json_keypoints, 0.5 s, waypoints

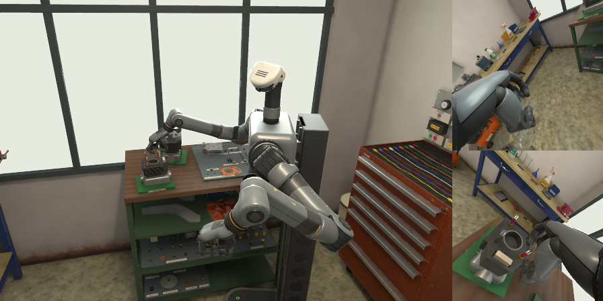R 606 -362 163, 4 -2 -100, 92 38 3, 19, tips 16 22 107, 26 70 109, 6 44 71, -13 40 64. L 221 510 284, 0 0 -100, -98 19 0, 10, tips 18 -28 107, 26 -65 109, 6 -44 75, -13 -40 67. Camera 156 1247 957, 5 -90 -43, -100 -6 2
{"right": {"points": [600.3, -359.8, 283.0, 587.7, -369.1, 162.4, 623.4, -354.4, 163.8], "thumb": [16.4, 21.8, 107.1], "index": [26.1, 69.9, 108.6], "middle": [5.6, 44.0, 71.0], "ring": [-13.2, 40.2, 63.9]}, "left": {"points": [220.7, 510.6, 404.4, 205.8, 513.3, 284.4, 235.3, 507.4, 284.4], "thumb": [17.6, -27.8, 107.4], "index": [25.6, -65.0, 109.0], "middle": [5.6, -43.8, 74.6], "ring": [-13.1, -40.3, 66.7]}}

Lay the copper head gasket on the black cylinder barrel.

{"right": {"points": [514.8, -377.6, 303.4, 505.0, -391.1, 183.0, 535.0, -366.2, 184.0], "thumb": [16.4, 21.6, 107.1], "index": [25.9, 70.4, 108.6], "middle": [5.6, 44.1, 74.4], "ring": [-13.2, 40.5, 66.3]}, "left": {"points": [220.5, 510.7, 404.2, 205.5, 513.4, 284.2, 235.2, 507.5, 284.2], "thumb": [17.6, -27.6, 107.5], "index": [25.4, -65.1, 108.7], "middle": [5.6, -43.9, 74.2], "ring": [-13.1, -40.2, 66.8]}}
